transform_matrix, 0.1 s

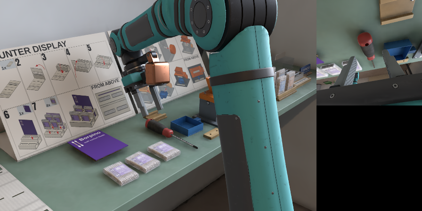R 671 -196 68, -49 -7 -87, 14 -99 0, 54. Camera -125 416 500, 72 -58 -39, -62 -78 0
matrix: 0.861 0.135 -0.490 0.671 0.117 -0.991 -0.068 -0.196 -0.494 0.001 -0.869 0.068; gripper: 0.054

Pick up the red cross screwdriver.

matrix: 0.860 0.113 -0.498 0.668 0.099 -0.994 -0.056 -0.194 -0.501 -0.001 -0.865 0.058
